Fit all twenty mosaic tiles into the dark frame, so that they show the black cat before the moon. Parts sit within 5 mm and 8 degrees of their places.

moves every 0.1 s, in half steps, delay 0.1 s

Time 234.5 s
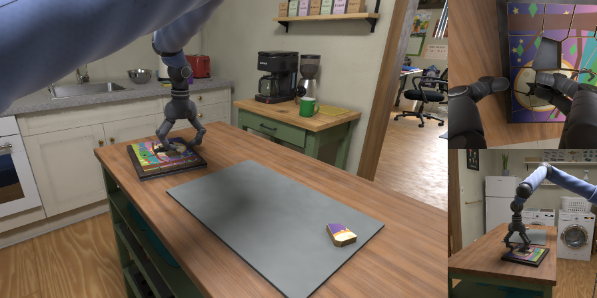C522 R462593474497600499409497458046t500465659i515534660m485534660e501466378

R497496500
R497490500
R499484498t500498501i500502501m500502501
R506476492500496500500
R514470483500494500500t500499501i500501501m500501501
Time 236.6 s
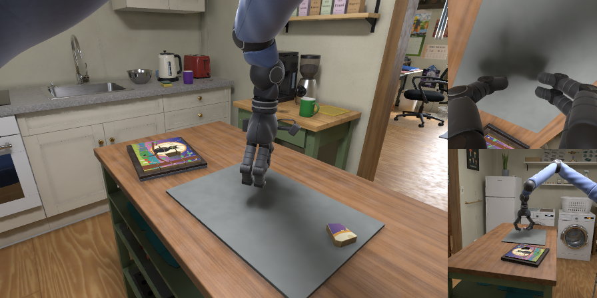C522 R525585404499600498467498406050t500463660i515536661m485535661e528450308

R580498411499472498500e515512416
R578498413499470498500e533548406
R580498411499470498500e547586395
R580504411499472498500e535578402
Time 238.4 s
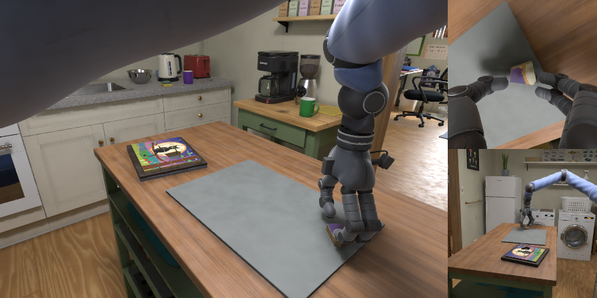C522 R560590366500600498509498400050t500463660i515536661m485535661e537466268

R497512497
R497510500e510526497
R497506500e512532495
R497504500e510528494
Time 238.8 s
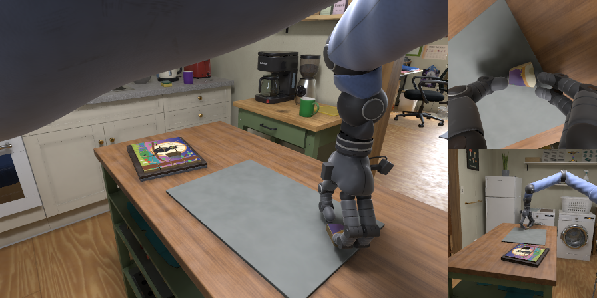C522 R560593366500600497508498400050t500463660i515536661m485535661e538469267

Re507518499
hold
hold
Rt500504498i500495499m500496499
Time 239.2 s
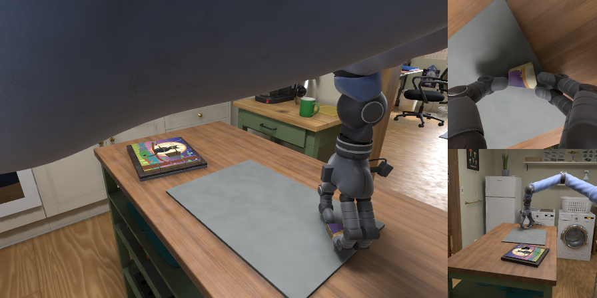C522 R560594366500600498508498400050t500463660i515536661m485535661e539472267

Rt500505498i500494499m500495499
hold
Ri500495500
Rt500504499i500498499m500498499
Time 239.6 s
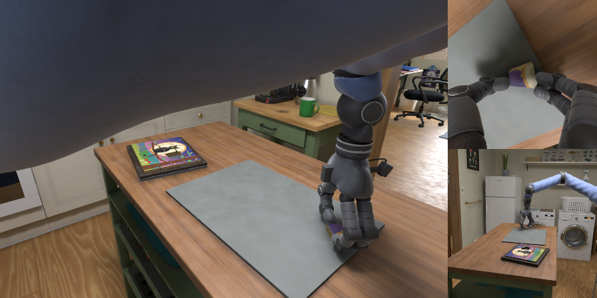C522 R560594366500600498508498400043t500467659i515532661m485533661e539472267

Rt500506499i500497499m500497499
Rt500508498i500496498m500496498
Ri500495498m500495498
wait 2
R497494500
R497490500
R497488500
hold
R498494501
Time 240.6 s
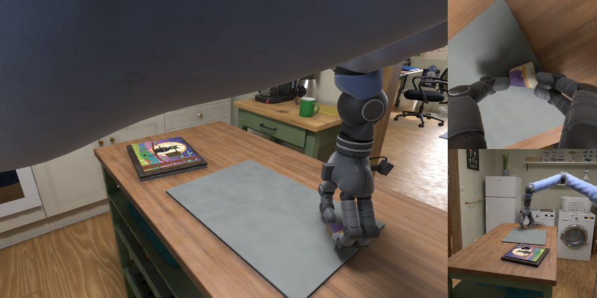C522 R560592366500600498508498400043t500467659i515532661m485533661e539472266

hold
hold
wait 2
R494496500
hold
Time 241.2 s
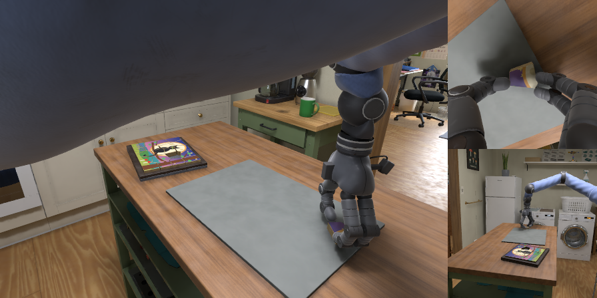C522 R560592366500600498508498400043t500467659i515532661m485533661e539471266

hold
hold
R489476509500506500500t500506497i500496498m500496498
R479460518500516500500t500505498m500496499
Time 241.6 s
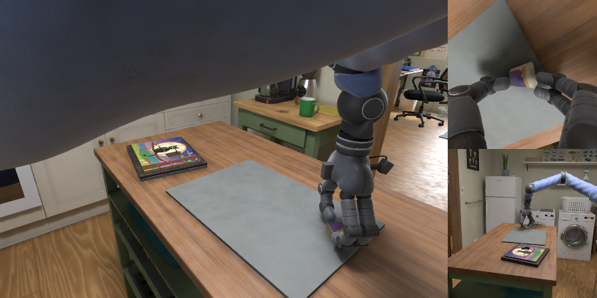C522 R559592366500600498508498400043t500467659i515532661m485533661e539471266

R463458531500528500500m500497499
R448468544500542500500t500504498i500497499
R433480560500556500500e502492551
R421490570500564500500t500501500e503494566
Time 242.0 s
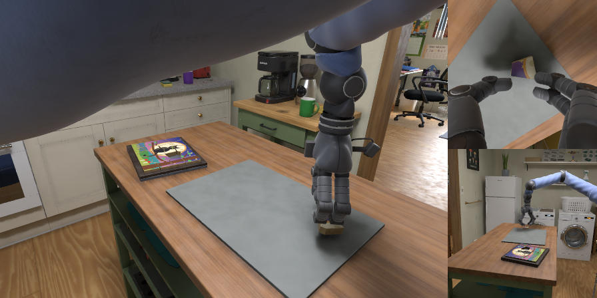C522 R551584374500600498482498402037t500471658i515530659m485530660e538469270

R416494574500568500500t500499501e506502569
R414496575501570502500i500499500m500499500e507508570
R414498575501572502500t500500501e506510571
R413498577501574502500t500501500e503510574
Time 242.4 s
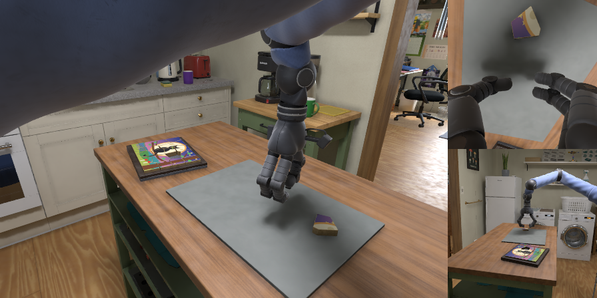C522 R533584390499600498436498423036t500470658i515529659m485530660e539467285

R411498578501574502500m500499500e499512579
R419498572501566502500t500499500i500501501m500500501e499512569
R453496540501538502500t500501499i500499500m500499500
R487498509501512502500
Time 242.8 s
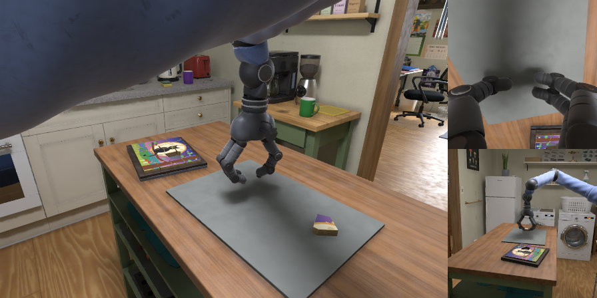C522 R516584406499600499407498464036t500471659i515529660m485529660e538468303

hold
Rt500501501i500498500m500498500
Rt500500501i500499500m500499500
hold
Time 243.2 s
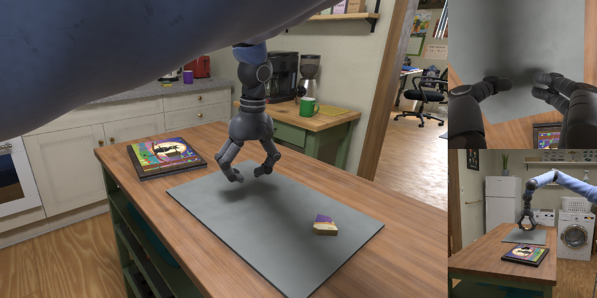C522 R516584406498600499406498466033t500472658i515527660m485528660e538469304

R502490493500494500500t500498502i500503502m500502502e494484492
R511482482500486500500t500492507i500508507m500508507e486462483
R524470466500474500500t500487509i500511508m500512509e487462464
R538460452500462500500i500511508m500511508e492472444
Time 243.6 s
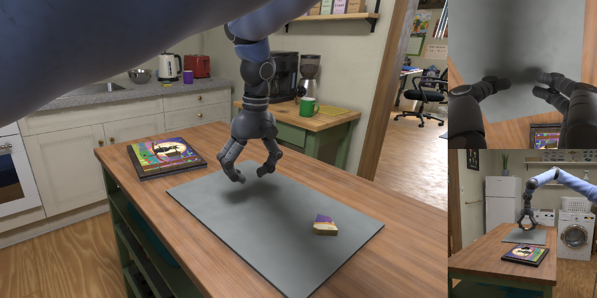C522 R519581402498600499410498456047t500465665i515534666m485535666e536462300

R555458432500446500500m500506504e495480426
R568460419499434498500t500496502e494482416
R570470412499430498500t500499500m500501500e493488414
R568480413499430498500e494496419
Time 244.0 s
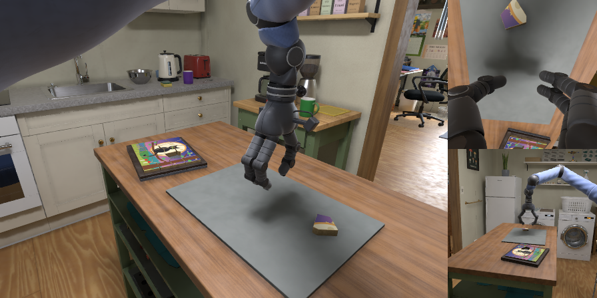C522 R533573385498600499439498420061t500457669i515541670m485541670e534458281

R558488427499438498500e495502436
R549494443499450498500e497504450
R531496463499466498500
R516498479499480498500t500499501
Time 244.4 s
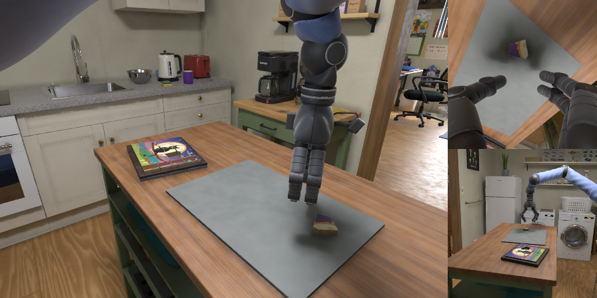C522 R543572373498600498471498404060t500458668i515541670m485541670e533458270

R507498489499490498500
R500496494
R497496497499500498500
hold
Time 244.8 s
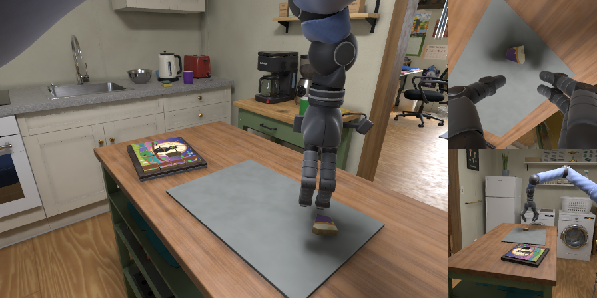C522 R545572371499600498478498403061t500457669i515541670m485541670e533458267

hold
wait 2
R498498501
R497498503
hold
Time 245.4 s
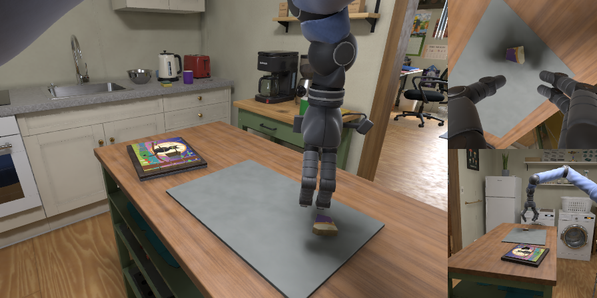C522 R545572371499600497477497403061t500457669i515541670m485541670e533458268

hold
hold
R501504502500502500500t500504495i500495493m500495493
R508516504500504500500t500505492
R518534509500508500500i500496493m500496493
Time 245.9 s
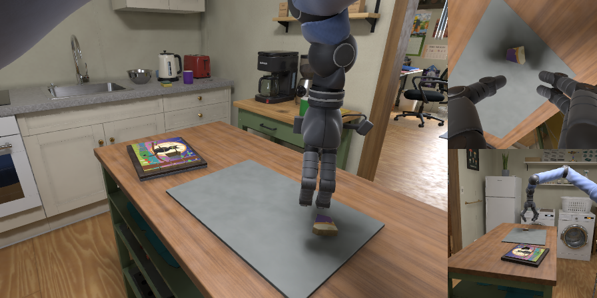C522 R546573371499600497477497403055t500460666i515538667m485538666e533458268

R524548513500514500500t500502496
R527554514502516499500t500501498e515530521
R525550511502514499500t500499505i500499500m500499500
R518534509502510499500t500498504i500500499m500500499
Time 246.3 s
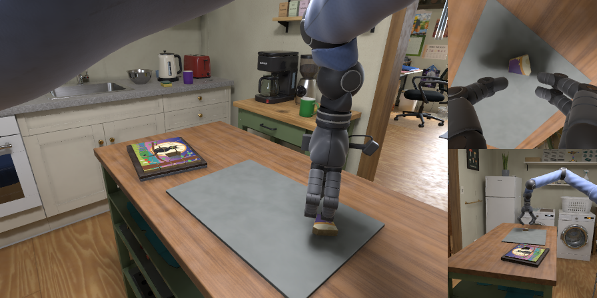C522 R552584374499600497467497406050t500463660i515535662m485535662e536463272

R511522507500506497500t500501500i500500499
R504512505t500502497
R498508501500502500500t500502496
R497502500t500500498m500500501
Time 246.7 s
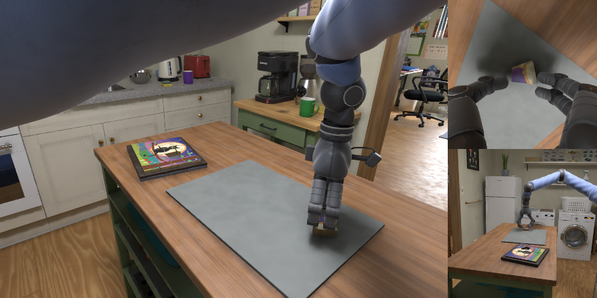C522 R554590375499600497463497407049t500464661i515535661m485535661e538467275

R497500500
hold
hold
hold
R496504498502498499500
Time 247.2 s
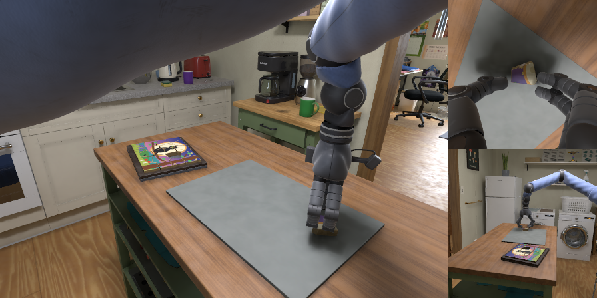C522 R554590375499600497463497407049t500463660i515535661m485535662e538467275

R496510495
R496512495500498500500
R499510498
R497506500
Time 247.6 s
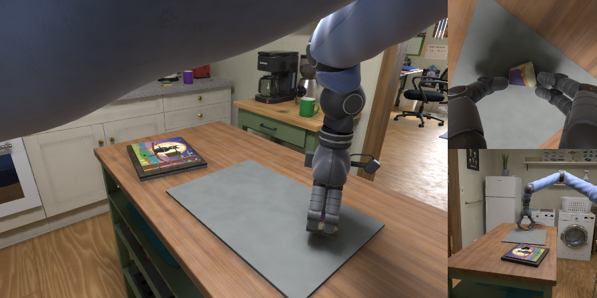C522 R554593374499600498464498407049t500463660i515535661m485535662e538468274

R497502500
R497500500
Rt500504498i500496499m500496498
Rt500505498i500495499m500495498
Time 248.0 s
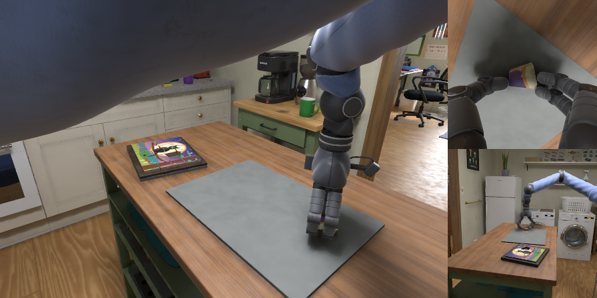C522 R554594374499600498464498407048t500464660i515535661m485535661e539469274

hold
Rt500498501i500495500m500499500
Rt500504499i500499499
Rt500506499i500498499m500497499
Rt500508497i500497498m500496498
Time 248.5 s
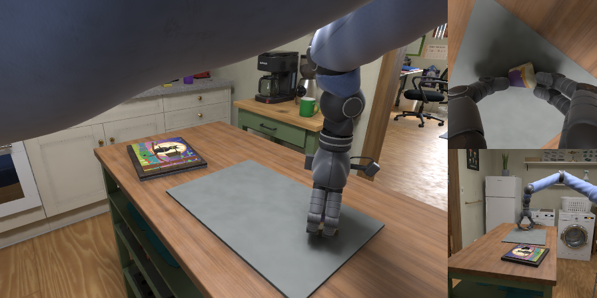C522 R554594374499600498464498407043t500466659i515531661m485532660e539469274

Ri500495498
hold
R497496500t500507498
R497494500
hold
R497494500
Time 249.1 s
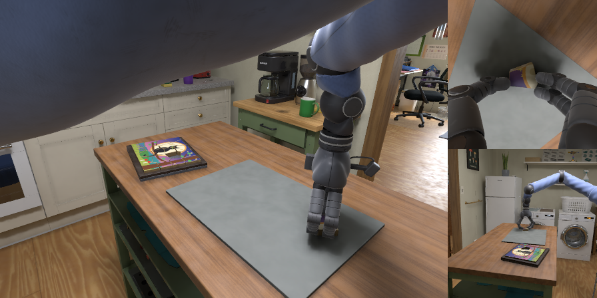C522 R554594374499600498464498407043t500467659i515532660m485533660e539469274

hold
R497494500
R497492500
R497490500
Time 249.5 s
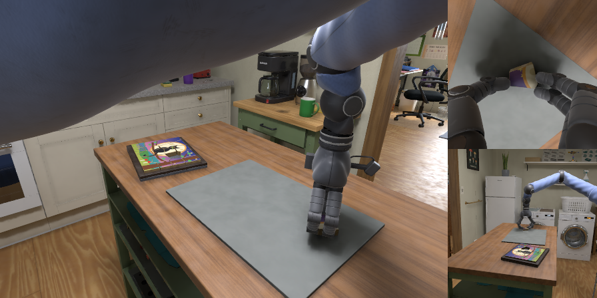C522 R554593374499600498464498407043t500467659i515532660m485533660e539469274

hold
hold
hold
R497484503i500496498
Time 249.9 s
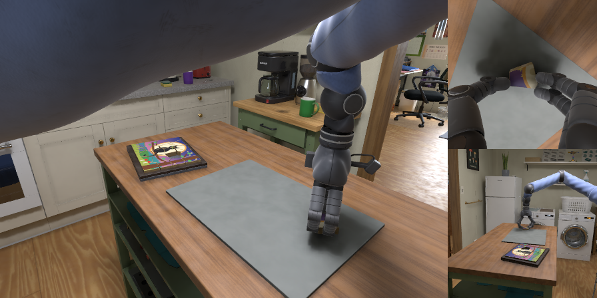C522 R554592374499600498464498407043t500467659i515532660m485533660e538469274

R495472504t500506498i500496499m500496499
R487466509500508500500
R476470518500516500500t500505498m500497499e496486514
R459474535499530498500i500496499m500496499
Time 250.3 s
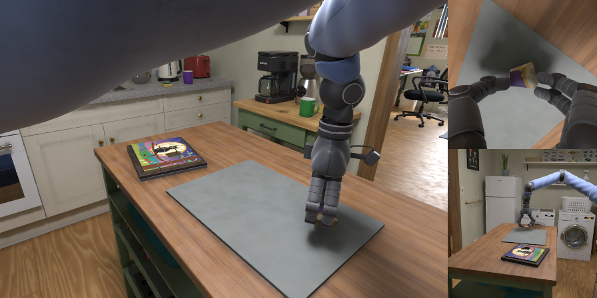C522 R553587375499600498460498408043t500467659i515532661m485533661e538467274

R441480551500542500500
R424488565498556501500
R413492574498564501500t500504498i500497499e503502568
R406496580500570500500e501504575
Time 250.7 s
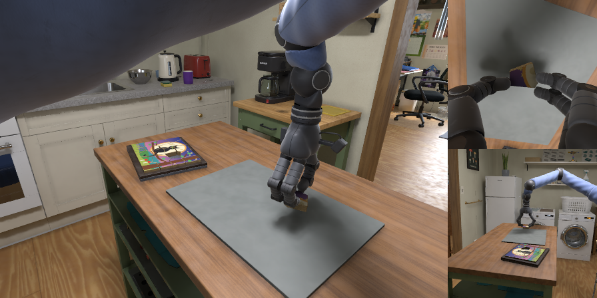C522 R539584387499600498431497428039t500469659i515531660m485532660e538465283

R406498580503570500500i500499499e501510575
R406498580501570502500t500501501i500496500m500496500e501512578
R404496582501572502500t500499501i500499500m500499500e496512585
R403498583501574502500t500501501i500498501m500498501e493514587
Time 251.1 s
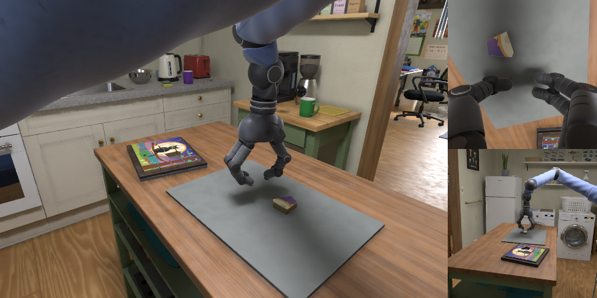C522 R519584405498600499404498472034t500471658i515528660m485528660e537465300

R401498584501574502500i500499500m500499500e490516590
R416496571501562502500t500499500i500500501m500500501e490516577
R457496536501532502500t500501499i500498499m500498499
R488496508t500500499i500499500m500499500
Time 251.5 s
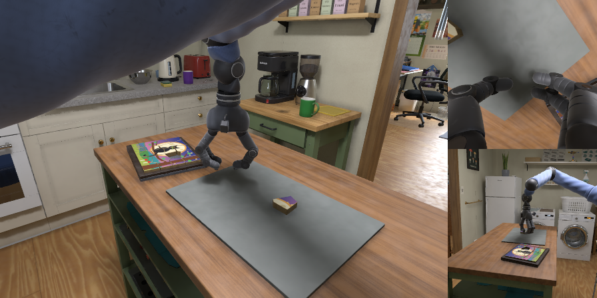C522 R501584421498600499402498520033t500471659i515527660m485527660e534467320

R500498497t500502499i500498499m500498499
Rt500501500i500500501m500499500
Rt500500501m500500501
Rt500498501i500502500m500502500
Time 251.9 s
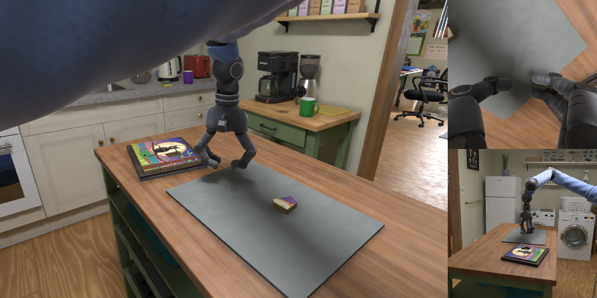C522 R501584421497600500402497521031t500473658i515526660m485526660e534467321

R499500498500496500500t500491502i500509501m500510502
R502504496500490500500
R506504492502478499500m500507501
R511500491502464499500
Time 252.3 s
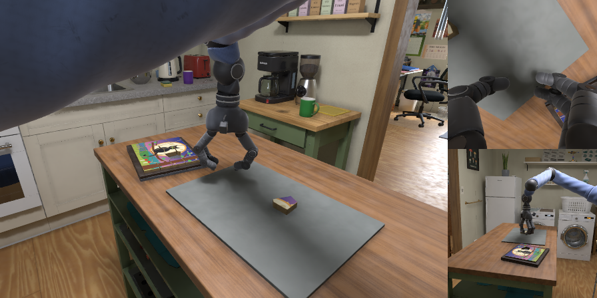C522 R501585421497600500401497515046t500465660i515534661m485534662e534468321

R517498486500448500500t500499500
R521498482499436498500e499486483
R524498479499428498500e496482483
R523496481500428500500e497484481
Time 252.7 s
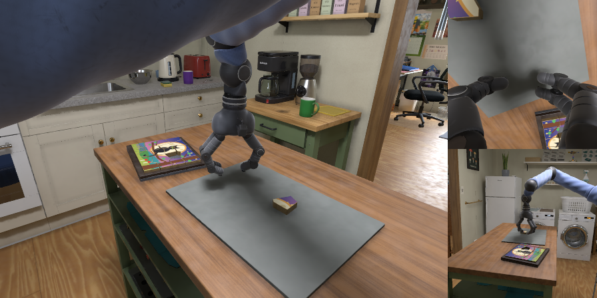C522 R506585417498600499404498474049t500463660i515535661m485536662e534466317

R524498479500428500500
R527496479500426497500
R526496481500426497500
R523498481500428500500e496486483
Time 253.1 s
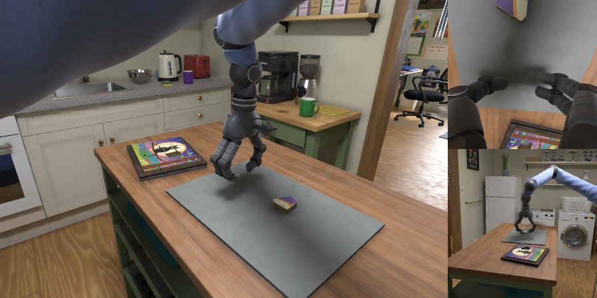C522 R512585413498600498432498427049t500463660i515535661m485536662e534462313

R524498479500428500500e496484483
R526496478500428497500e496484483
R524496479500428497500e496486483
R523498481499426498500e497488484
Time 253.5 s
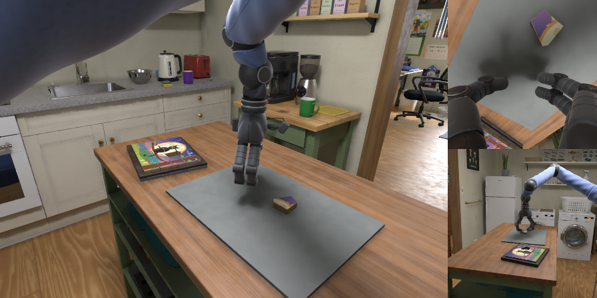C522 R519585407500600498488498401049t500463660i515535661m485536662e532457308

R524496479499426498500e497488484
R524498479500426500500e509510477
R524498479500428500500e515524471
R526498478500428500500
